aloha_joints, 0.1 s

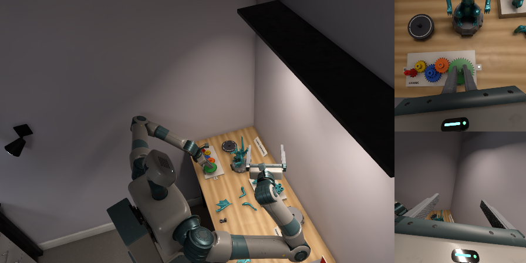R joints 61 28 -5 141 -115 89 25, 541 -119 594, 69 71 -10, 72 -69 7, 128. L joints 67 70 -95 129 -136 60 57, 516 336 64, 42 -10 -90, -24 -97 -1, 18. Torso joints 774. Base. Camera -131 -753 1611, 34 63 -69, 81 -57 -12
[1.173, 1.230, -1.656, 2.260, -2.365, 1.041, 0.995, 0.14, 1.072, 0.482, -0.095, 2.454, -2.004, 1.549, 0.438, 1.00, 0.774, 0.000, 0.000, 0.000]

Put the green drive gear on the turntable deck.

[1.157, 1.224, -1.659, 2.249, -2.384, 1.029, 1.001, 0.00, 1.072, 0.482, -0.095, 2.454, -2.003, 1.549, 0.438, 1.00, 0.774, 0.000, 0.000, 0.000]
